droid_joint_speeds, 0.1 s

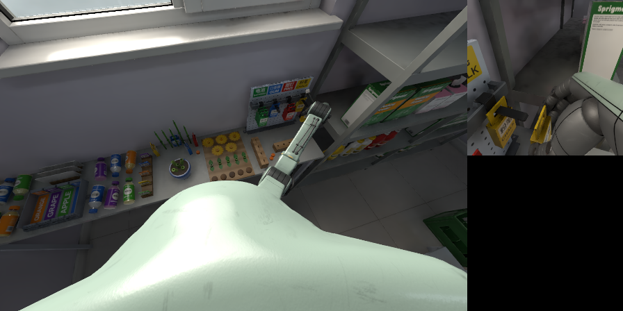R joints 44 36 76 0 -63 50, 675 -519 1043, 57 8 -82, 14 -99 0, 45, tips 20 23 149, 31 88 150, 8 88 150, -14 49 74. Torso joints 716. Base. Camera 96 -10 1679, 50 -7 -87, -14 -99 0

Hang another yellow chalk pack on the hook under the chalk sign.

[-0.06, 0.07, -0.13, -0.05, 0.07, 0.06, 0.73, -0.009, -0.028, 0.002, 0.002, 0.009, 0.003, 0.002, 0.018, 0.001, 0.000, -0.001, -0.010, 0.000, 0.000, 0.000, 0.00]
